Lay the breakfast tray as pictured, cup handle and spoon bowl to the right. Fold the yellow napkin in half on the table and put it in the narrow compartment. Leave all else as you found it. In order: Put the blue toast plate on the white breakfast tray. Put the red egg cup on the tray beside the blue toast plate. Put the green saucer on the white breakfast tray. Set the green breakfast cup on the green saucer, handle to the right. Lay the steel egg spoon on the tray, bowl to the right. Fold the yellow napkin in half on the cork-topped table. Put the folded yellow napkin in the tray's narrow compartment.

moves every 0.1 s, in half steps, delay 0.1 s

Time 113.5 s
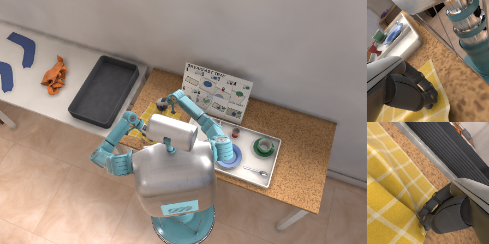C564 R447959501500600500406499535000t516551622i522558624m505545624e521913444 L429958449501600500406501535000t516452623i521444626m504456624e368915402

R500496500 L494502500
R498488501 L494492500
R498476501 L496480501500500500500
R500466500 L500468500
R503464501 L502464499
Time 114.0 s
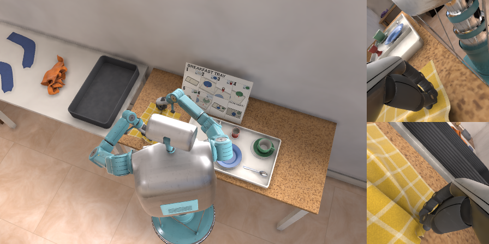C564 R447955501500600500406500535000t516551622i522559624m505545624e521912444 L427955449500600500406500535000t516452623i522445626m504456624e367914403

R500476500 L500476500
Rm500499499 Lt500496499i499507498m500496500
L500500500t499501500i500503499m500495501
R500500500 Lt499503500i500502499m500495501
Rt500504499i499495499m500501500 Lt499502499
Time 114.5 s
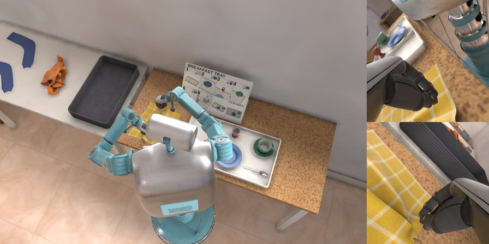C564 R447951501500600500406500535000t516551621i522559625m505546624e522911446 L428951449500600500406500535000t516454624i522444626m504453624e366913404

Rt499495501i499501500m499503501 Lt499501499m500498501
Rm499504501
Rt498489502i500504500m499509502 Lt499507501i500496500m499491502
Rt498478503i500511501m499517503 Lt498522502i501483501m499480502
Rt499473502i500515501m499526502 Lt499530502i500475501m499469502
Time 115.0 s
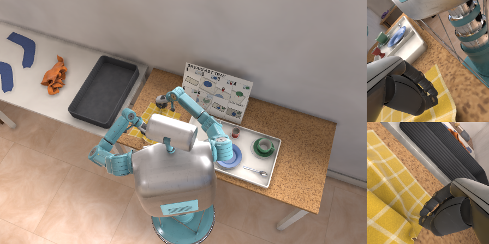C564 R447951501500600500406500535000t516545623i521562625m504551625e522911446 L428951449500600500406500535000t516458623i522442626m504448625e367913404

Rt500476501i500513501m501518500 Lt499528500i499478500m500478500
Ri500507500m501514499 Lm501483499
Lt500508499
Rt500498500i500500499
Rm500501500 Lt501500500i500500499m500499500
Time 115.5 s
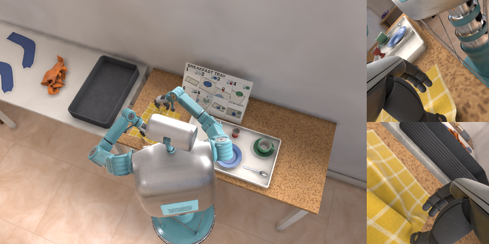C564 R447951501500600500406500535044t515517625i521576625m504576625e522911445 L428951449500600500406500535057t515489624i521417626m504417625e367913404

hold
R500502500 L501502502
R499512492 L498512505
R499524481 L497526510
R499528481 L497528510
R500524487 L498524505
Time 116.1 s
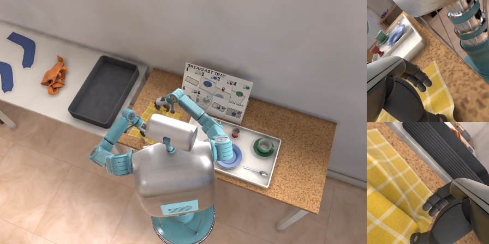C564 R447954498500600500406500535044t515517625i521576625m504576625e522913444 L427955450500600500406500535056t515488624i521418625m504418625e367913404

R499522492 L499520503
R500520496 L501518502
R499514498 L501512502
R500506500
hold
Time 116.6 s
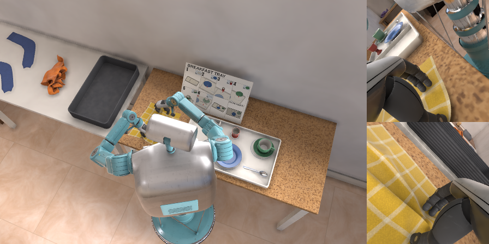C564 R447959497500600501406500535044t515517624i521576625m504576625e523915442 L427959451500600500406500535056t515489624i521418625m504418625e368914404

hold
Lt499500501
Rt500505500i500496500m500495500 Lt500494500i500505500m500504500
Lt500495500
Rt500505500i500496500m500495500 Li500505500m500505500
Rt500506500i500496500m500495500 Lt500495500i500505500
Ri500496500m500495500 Lm500505500
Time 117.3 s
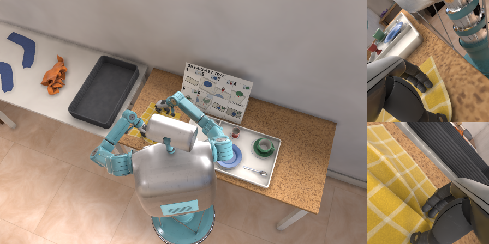C564 R447958497500600500406500535038t515518625i521571625m504571625e523915442 L427958451500600500406500535051t516488624i521423625m505420625e368914404

Rt500502499i500496500m500495500 Li500505500
Ri500496500m500495500 Li500505500m500505500
Ri500496500m500495500 Lt500495500
Rt500501500i500496500m500495500 Li500505500m500505500
Ri500496500m500495500 Lt500494500i500501500m500505500
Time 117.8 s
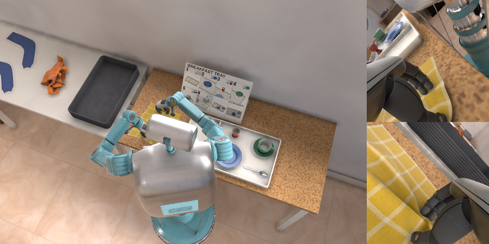C564 R447959497500600501406499535031t515520624i521566625m504565626e522915442 L427958451500600500406500535047t516487624i521424626m505426625e368914404

Ri500496500m500494499
Ri500496500m500494499 Lm499505500
Ri500496500m500495500 Lt500499500i500501500m499505500
Ri500495500m500496500 Lm500505500
Ri500494500m500496500 Lm500505500
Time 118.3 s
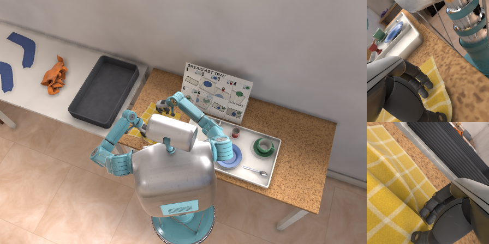C564 R447958497499600501406499535024t515520624i521561626m504557625e522915442 L427958451500600500406500535042t516486625i521424626m504434625e368914404

Ri500494500m500495500 Lm500505500
Ri500493499m500495500 Lm500505500
Ri500492499m500495500 Lm500505500
Ri500492499m500495500 Lm500505500
Rm500495500 Lm500505500
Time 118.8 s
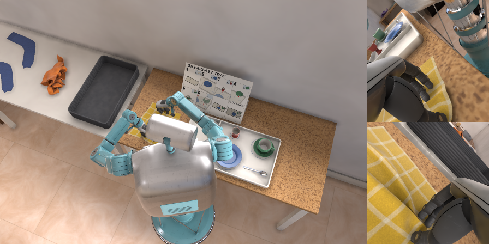C564 R447958497499600501406499535018t515520624i522555626m504551625e523915442 L427958451500600500406500535039t516486625i521424626m504441625e368914404

Ri499493498 Lm500505500
Rt501511499i499494498m500498499 Lm500506500
Rt501518497i499492496m500496497 Lt500493499i500503499m500502499
Rt502523494i499489495m501494496 Lt500485498i500508499m500504498
Rt502520495m501494497 Lt501479497i499512498m501506497
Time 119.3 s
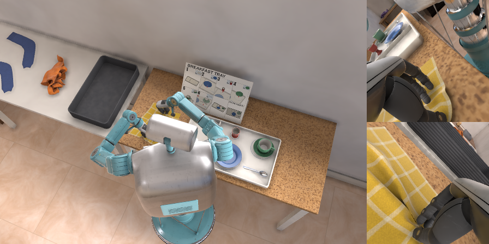C564 R447959497500600501406500535000t515530623i521544623m504545624e523915442 L428958451500600500406500535034t516485624i521426625m504445625e368914404

Ri498492497 Lt501479497i499512498
Lt501485496i500513497m500506498
Rt501516495i497492496 Lt500491498i500511498m500506499
Ri499491496 Lt500494498i500507498m500506499
L498504501t500494499i500505499m500506499
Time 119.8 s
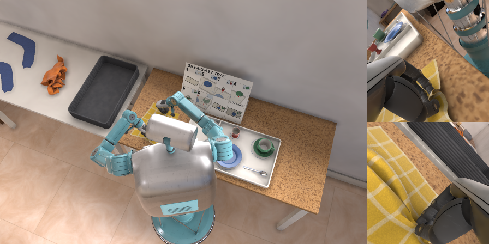C564 R447959497500600500406500535000t515532623i520544623m505545624e523915442 L427959451500600500406500535002t517463621i521441623m504452623e368914404

R501506502 Lt500493498i500504499m500506498
L498506501t500492498i500504500m501507499
R500506500 Lt500491498i500504500
R500508500 L496508500i500504500
Lt500489497i500504499m500505498
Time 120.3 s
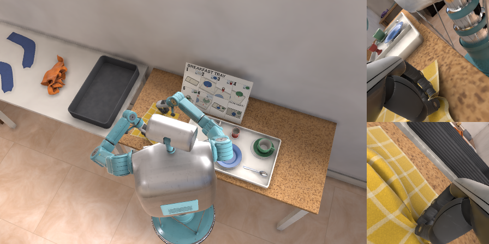C564 R447959497500600501406499535000t515532623i519543623m505545624e523915442 L428959451501600500406500535000t517463622i521446623m505455624e369914404

Li500505499
L496510500t500488496
hold
Li499505498
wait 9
R501506502 L494508500
hold
hold
R500504500 L496506500
R500502500
R501500502 L496502500
R501494502 L496496500
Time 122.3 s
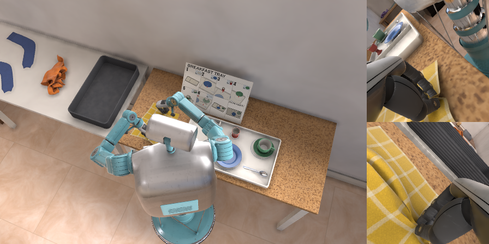C564 R447959497500600500406500535000t515532623i519543623m505545624e523915442 L428959451501600500406500535000t517462622i520447623m504455624e368914404

R500484500 L496486501
R500472500 L498472501
R501464502 L500464500
R501468502 L500468500
R500484500 L500484500
